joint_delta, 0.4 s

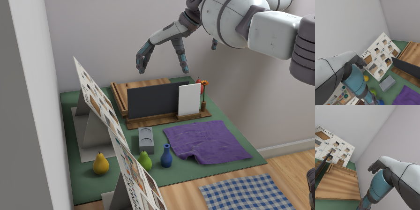R joints 30 81 -23 129 19 -49 67, 646 -408 277, 40 -5 -91, 91 -1 40, 119, tips 21 -14 152, 30 130 154, 6 130 155. L joints 114 38 -94 104 57 -74 72, 778 69 347, 0 0 -100, -100 0 0, 119, tips 21 14 152, 30 -130 154, 6 -130 154. Torso joints 497. Base. Camera 705 1078 807, 8 -85 -51, -100 -10 1

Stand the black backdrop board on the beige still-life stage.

R597402459511662391298500t500500500i500500500m500500500 L501500501501500500500500 B500500500
